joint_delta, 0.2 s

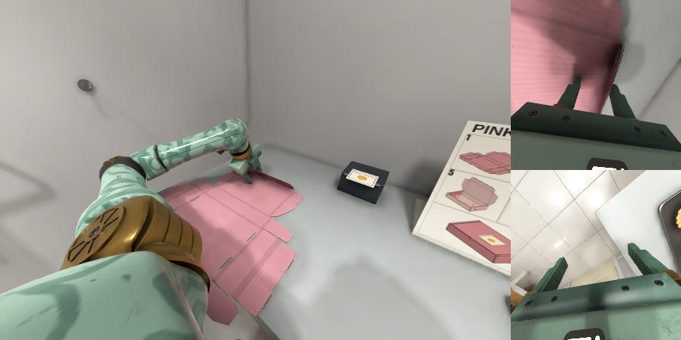R joints 126 61 -92 88 143 -128 73, 571 -401 94, 0 0 -100, 0 100 0, 110. L joints -43 68 75 120 101 -98 -26, 431 570 28, 42 21 -89, 80 38 46, 52. Torso joints 136. Base. Head 65 31. Camera 204 80 369, 37 78 -51, 90 -43 0

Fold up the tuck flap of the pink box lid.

R501498500499501499502500 L489512495483528487503498
